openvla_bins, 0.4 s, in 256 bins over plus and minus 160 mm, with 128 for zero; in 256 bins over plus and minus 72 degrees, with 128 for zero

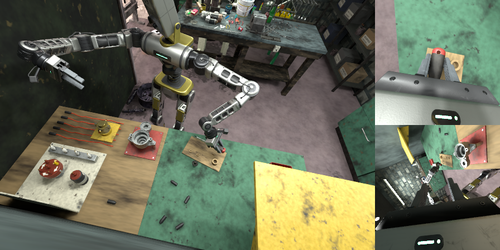R -462 -179 747, 79 53 31, -50 27 82, 50. L 194 139 1027, 48 70 54, -46 72 -52, 32. Base. Camera 996, 9 -55 -83

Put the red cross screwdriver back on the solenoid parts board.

128 128 128 128 128 128 116 128 129 130 128 128 128 0 128 128 128
